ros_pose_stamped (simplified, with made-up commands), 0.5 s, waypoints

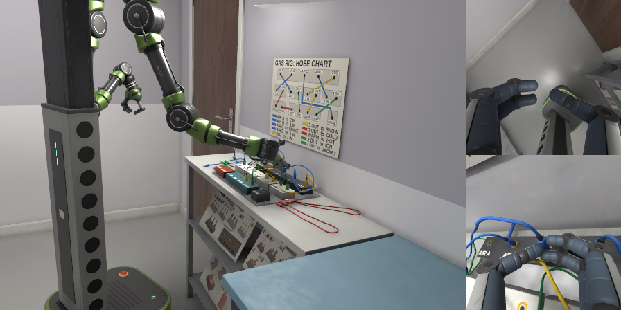R 536 -546 920, 81 0 -58, -17 -96 -23, 0, tips 0 -8 128, 12 12 132, -12 3 128. L 359 340 1058, 11 33 -94, 48 -84 -24, 16, tips 0 17 130, 12 -16 131, -12 -16 130. Base. Camera -692 -1406 1334, 71 66 -24, 69 -72 3
right_pose: {position: {x: 0.5364, y: -0.5460, z: 0.9196}, orientation: {x: -0.880, y: 0.128, z: -0.452, w: 0.066}}
right_gripper: {position: 0.0000}
right_thumb: {thumb_x: 0.0000, thumb_y: -0.0079, thumb_z: 0.1284}
right_index: {index_x: 0.0115, index_y: 0.0120, index_z: 0.1324}
right_middle: {middle_x: -0.0115, middle_y: 0.0026, middle_z: 0.1284}
left_pose: {position: {x: 0.3585, y: 0.3397, z: 1.0582}, orientation: {x: -0.955, y: -0.239, z: -0.093, w: 0.150}}
left_gripper: {position: 0.0161}
left_thumb: {thumb_x: 0.0000, thumb_y: 0.0171, thumb_z: 0.1298}
left_index: {index_x: 0.0115, index_y: -0.0160, index_z: 0.1307}
left_middle: {middle_x: -0.0115, middle_y: -0.0161, middle_z: 0.1305}
base: {forward: 0.0000, left: 0.0000, turn_left: 0.000}

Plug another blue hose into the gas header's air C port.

right_pose: {position: {x: 0.5492, y: -0.5441, z: 0.9051}, orientation: {x: -0.865, y: 0.119, z: -0.483, w: 0.067}}
right_gripper: {position: 0.0004}
right_thumb: {thumb_x: 0.0000, thumb_y: -0.0039, thumb_z: 0.1260}
right_index: {index_x: 0.0115, index_y: 0.0037, index_z: 0.1282}
right_middle: {middle_x: -0.0115, middle_y: 0.0024, middle_z: 0.1283}
left_pose: {position: {x: 0.3583, y: 0.3397, z: 1.0582}, orientation: {x: -0.955, y: -0.239, z: -0.093, w: 0.149}}
left_thumb: {thumb_x: 0.0000, thumb_y: 0.0176, thumb_z: 0.1300}
left_index: {index_x: 0.0115, index_y: -0.0155, index_z: 0.1311}
left_middle: {middle_x: -0.0115, middle_y: -0.0153, middle_z: 0.1309}
base: {forward: 0.0001, left: 0.0002, turn_left: 0.000}
